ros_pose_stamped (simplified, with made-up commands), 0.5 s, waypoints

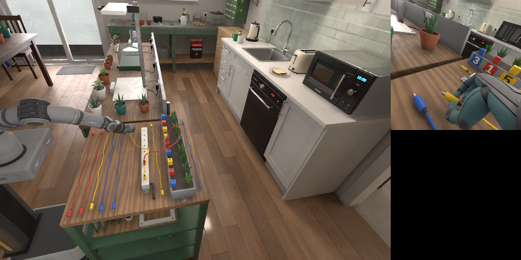R 559 204 817, -13 39 -91, 95 32 0, 1, tips 15 28 90, 15 47 91, 6 36 57. Base. Camera 696 -763 1595, 22 75 -63, 97 -24 6
pose: {position: {x: 0.5595, y: 0.2044, z: 0.8173}, orientation: {x: -0.570, y: -0.795, z: -0.123, w: 0.169}}
gripper: {position: 0.0012}
thumb: {thumb_x: 0.0151, thumb_y: 0.0280, thumb_z: 0.0897}
index: {index_x: 0.0154, index_y: 0.0474, index_z: 0.0909}
middle: {middle_x: 0.0057, middle_y: 0.0363, middle_z: 0.0575}
base: {forward: 0.0000, left: 0.0000, turn_left: 0.000}

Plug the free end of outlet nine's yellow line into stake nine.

pose: {position: {x: 0.6110, y: 0.1238, z: 0.9283}, orientation: {x: -0.509, y: -0.858, z: -0.062, w: -0.019}}
gripper: {position: 0.0000}
thumb: {thumb_x: 0.0168, thumb_y: 0.0408, thumb_z: 0.0833}
index: {index_x: 0.0185, index_y: 0.0356, index_z: 0.0843}
middle: {middle_x: 0.0057, middle_y: 0.0363, middle_z: 0.0538}
base: {forward: 0.0000, left: -0.0002, turn_left: 0.000}
